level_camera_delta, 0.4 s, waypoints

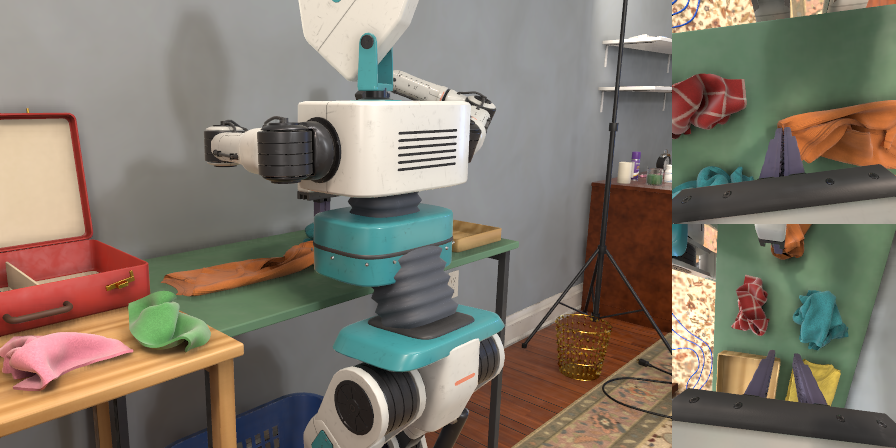R 120 178 1717, 0 100 0, -68 0 73, 33. L -36 359 1498, 0 100 0, -71 0 -70, 3. Base. Camera 421, 0 20 98, 100 0 0

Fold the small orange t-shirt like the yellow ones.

L506514505501503500500
